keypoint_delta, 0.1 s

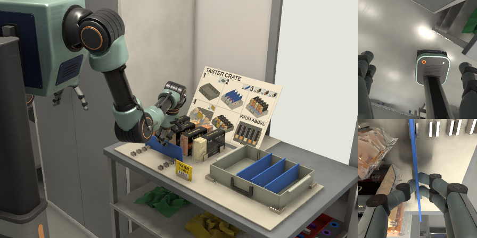R -49 765 1539, -15 97 21, -71 4 -71, 0, tips 0 -8 145, 12 7 146, -12 7 146. L -461 683 1720, -1 100 -1, 93 0 -36, 126, tips 0 75 145, 12 -74 147, -12 -74 147. Base. Camera 843, 0 40 92, 100 -1 0

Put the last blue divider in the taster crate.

R501477500t500526484i500481490m500479489 L500500500500500500500500500 B500500500
